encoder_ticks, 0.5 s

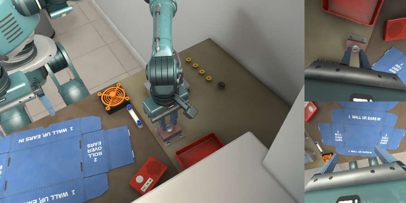R joints 102 12 -84 92 -78 98 -99, 417 13 988, 0 0 -100, 0 -100 0, 110. L joints 89 55 -96 87 89 -82 33, 511 329 833, 1 0 -100, 1 -100 0, 24. Torso joints 309. Base. Camera 872 148 1459, -57 23 -79, 49 86 -10
3208,2190,1092,3093,1161,3164,920,110,3058,2670,955,3033,3066,1111,2418,24,309,0,0,2048

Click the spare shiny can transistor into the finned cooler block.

3207,2189,1092,3092,1160,3164,920,110,3037,2668,951,3028,3055,1133,2417,24,309,0,0,2048
